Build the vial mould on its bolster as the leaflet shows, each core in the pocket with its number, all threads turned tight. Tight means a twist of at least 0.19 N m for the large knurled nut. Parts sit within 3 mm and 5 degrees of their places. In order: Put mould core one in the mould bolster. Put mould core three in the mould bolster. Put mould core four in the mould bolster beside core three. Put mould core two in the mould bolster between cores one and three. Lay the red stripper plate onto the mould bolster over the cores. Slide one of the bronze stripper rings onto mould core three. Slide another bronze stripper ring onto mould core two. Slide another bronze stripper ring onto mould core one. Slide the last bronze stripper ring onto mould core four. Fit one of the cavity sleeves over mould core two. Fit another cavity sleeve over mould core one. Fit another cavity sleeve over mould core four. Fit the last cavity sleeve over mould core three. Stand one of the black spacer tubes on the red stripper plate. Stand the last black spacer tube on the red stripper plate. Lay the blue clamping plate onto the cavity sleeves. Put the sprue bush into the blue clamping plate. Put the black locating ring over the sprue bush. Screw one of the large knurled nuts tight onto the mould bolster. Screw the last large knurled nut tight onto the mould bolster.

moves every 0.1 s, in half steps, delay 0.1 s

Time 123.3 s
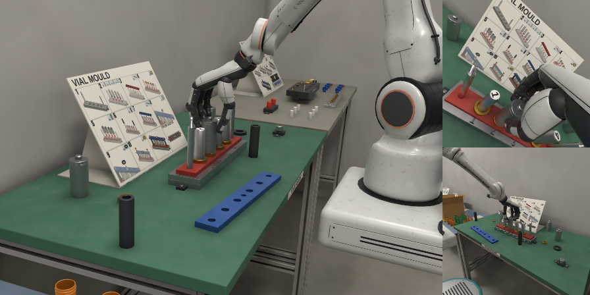C517 R497588582497600503406496535043t521535676i530599678m505599678r483593672l461596655e582464507

Ri500508500r500513500l500513499
Rm500503500
hold
hold
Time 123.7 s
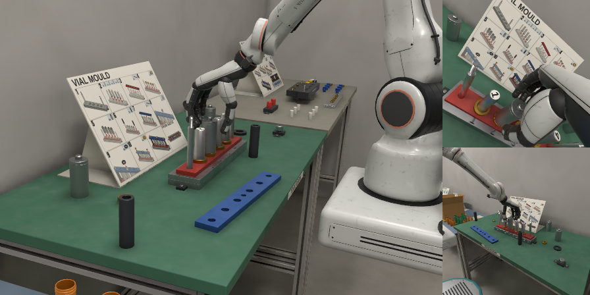C517 R497588582497600503406496535068t521522676i530611678m506611678r483610673l461615655e582464507

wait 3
R500492498
R499472494500498500500
R493452483
R480440461500496500500
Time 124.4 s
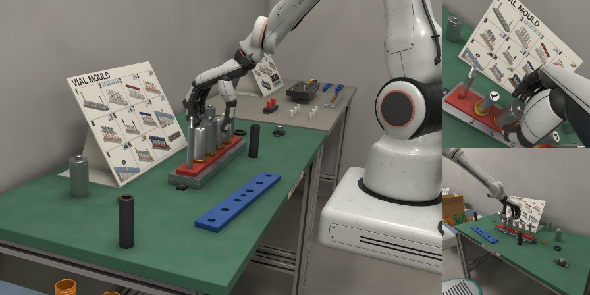C517 R497585581497600503406496534068t521522676i530611678m506611678r483611672l461615655e583463506

R467436439500492498500
R456438425500490498500
R450446422498490498500
R443452422498490500500
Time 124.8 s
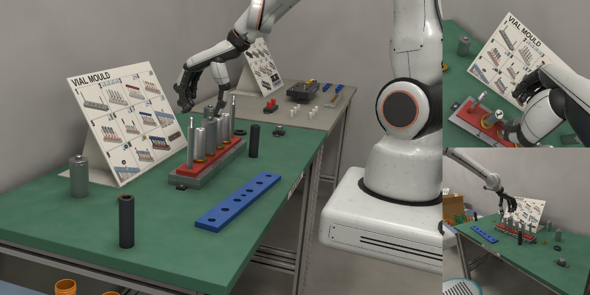C517 R490572570497600503405496530068t521522676i530611678m506611678r483611672l461615655e588461497

R438458423498490500500
R431474422498490500500
R425490423498488500500
R422500428498488500500
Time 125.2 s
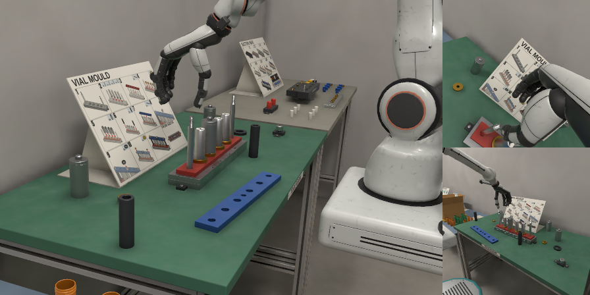C517 R476564553498600503403497523068t521522676i530611678m506611678r483611672l461615655e588460493

R417504433498488500500
R412504438498488500500
R409506443498488500500
R406504448498488502500
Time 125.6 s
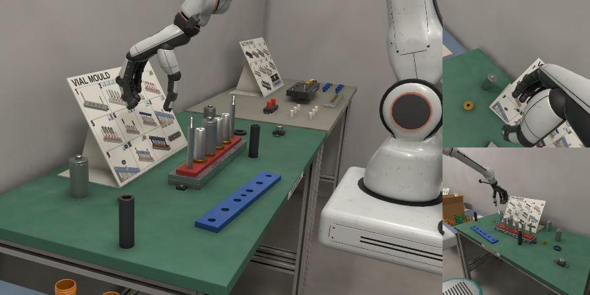C517 R458564538499600502401499514068t521522676i530611678m506611678r483611672l461615655e578462495

R403506452498488502500
R402512459498490502500
R403524466498490502500
R415546474499490504500
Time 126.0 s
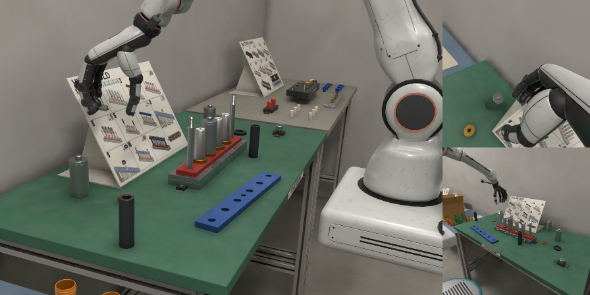C517 R437566527501600502400501506068t521522676i530611678m506611678r483611672l461615655e562468498

R435566482499492504500
R462576491
R483570497
R496554503
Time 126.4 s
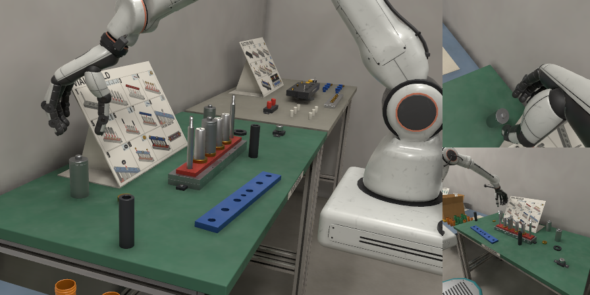C517 R422579522501600501400501500068t521522676i530611678m506611678r483611672l461615655e547477500

R503536504
R505516503
hold
hold
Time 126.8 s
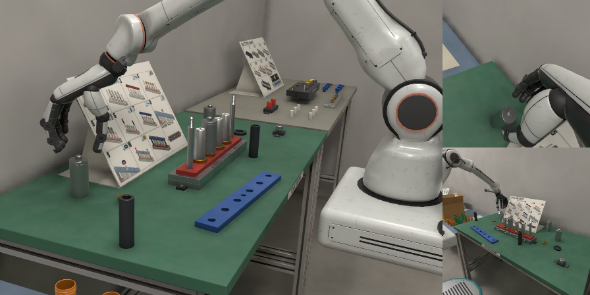C517 R421588522500600501400500500068t521522676i530611678m506611678r483611672l461615655e544479501

hold
hold
R503500504
hold
hold
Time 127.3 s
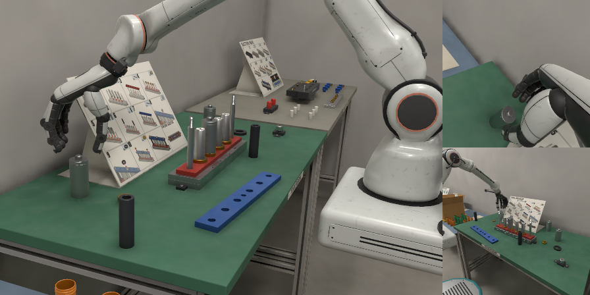C517 R421588523499600501400499500068t521522676i530611678m506611678r483611672l461615655e544479501

R502500502t500502500i499499500l500498500
R502514502t500507500i499493500m500494500r500494500l500492500
R502532502t500513500i500488500m500488500r500488500l500487500
R502542500t500511500i500487500m500488500r500488500l500487500
